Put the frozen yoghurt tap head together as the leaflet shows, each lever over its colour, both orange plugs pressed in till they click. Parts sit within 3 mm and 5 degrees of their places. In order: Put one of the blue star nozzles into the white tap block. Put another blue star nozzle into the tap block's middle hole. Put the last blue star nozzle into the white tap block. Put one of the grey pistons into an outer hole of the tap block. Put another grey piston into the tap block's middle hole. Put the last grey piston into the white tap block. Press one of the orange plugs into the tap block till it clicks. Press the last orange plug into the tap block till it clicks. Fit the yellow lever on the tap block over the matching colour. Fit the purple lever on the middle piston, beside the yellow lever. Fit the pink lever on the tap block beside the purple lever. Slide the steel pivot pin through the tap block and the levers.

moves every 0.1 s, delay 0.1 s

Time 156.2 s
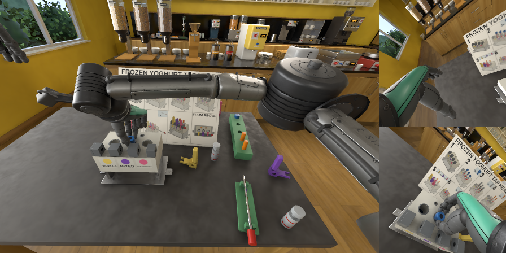C536 R455575332499600500500500600018t515527624i523561625m507561625r490543556l478541551e542525307 L393524336500600500521500402096t515512623i521394624m504394625r487393622l472396602e380525246 E488528

hold
Rt501507499i499497499m500497499
Rt500501500i500499500m500499500
Rt500499500i500501500m500501500
Rt500499500i500502500m500502500
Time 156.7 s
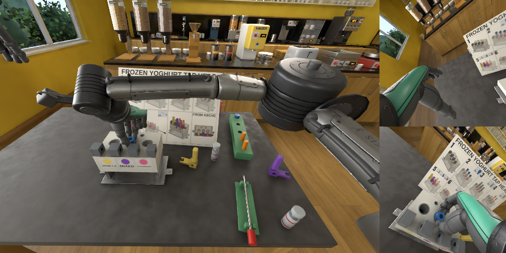C536 R455575332499600500500500600020t515526625i523562626m507561626r490543556l478541551e542525307 L393524336500600500521500402096t515512623i521394624m504394625r487393622l472396602e380525246 E488528

Rt500498500i500503500m500503500
Rt500498500i500503500m500503500
Rt500492500i500510500m500511500r500500503l500500502
Rt500488500i500514500m500515500r500499504l500499503
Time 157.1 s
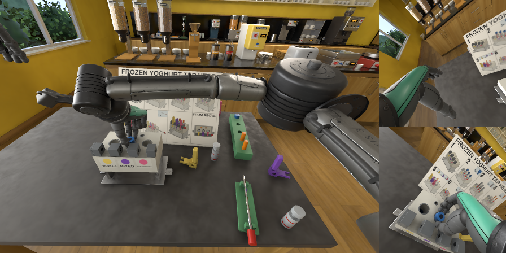C536 R455575332499600500500500600026t515524624i523565625m507565626r490543556l478541551e542525307 L393524336500600500521500402096t515512623i521394624m504394625r487393622l472396602e380525246 E488528

Rt500485500i500517500m500517500r500498507l501498506
Rt500491500
Rt500497500r500500503l500500503
Rr500500502l500500502
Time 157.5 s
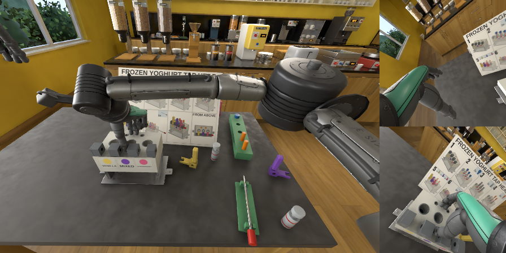C536 R455575332499600500500500600058t515509625i524583626m507583626r490541563l479539557e542525307 L393524336500600500521500402096t515512623i521394624m504394625r487393622l472396602e380525246 E488528

Rr500500502l500500502
hold
Rr500500501
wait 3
R500494500
R501484500
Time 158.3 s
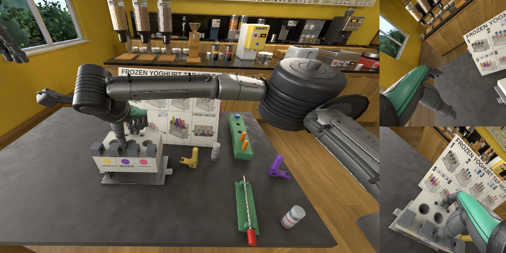C536 R455574332499600500500500600058t514510625i524584625m507584626r490541565l478540559e542525307 L393524336500600500521500402096t515512623i521394624m504394625r487393622l472396602e380525246 E488528

R506475501
R515471504
R529475508
R544483513e542494500
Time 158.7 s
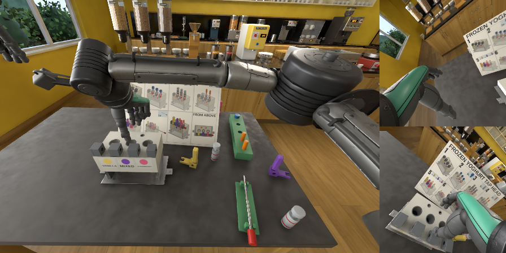C536 R461564334499600500500500600058t515510625i524584625m507584626r490541565l478540559e548521307 L393524336500600500521500402096t515512623i521394624m504394625r487393622l472396602e380525246 E488528

R554490516e550497498
R557492516e552501495
R556492516e553502491
R556493516e550504488
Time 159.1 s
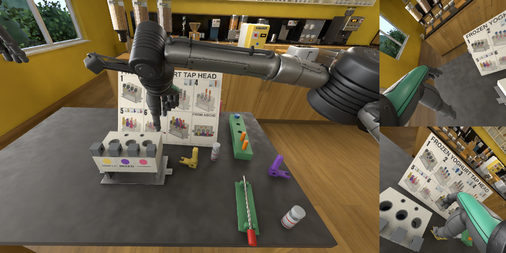C536 R483560340498600500499500600058t515510625i524584625m507584626r490541565l478540559e570521305 L393524336500600500521500402096t515512623i521394624m504394625r487393622l472396602e380525246 E488528

R556493516e547505485
R556492516e545505482
R556493517500500499500e543504479
R556495517
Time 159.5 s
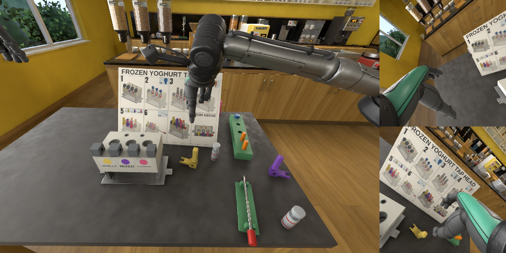C536 R506557347499600500499500600058t515510625i524584625m507584626r490541565l478540559e589523298 L393524336500600500521500402096t515512623i521394624m504394625r487393622l472396602e380525246 E488528

R554495520
R553500524
R550504529
R546509534
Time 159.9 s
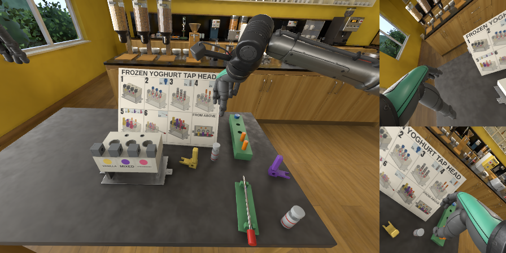C536 R528557357499600500499500600058t515510625i524584625m507584626r490541565l478540559e601527290 L393524336500600500521500402096t515512623i521394624m504394625r487393622l472396602e380525246 E488528

R540516539
R534520542e502505499
R529524544
R526524546
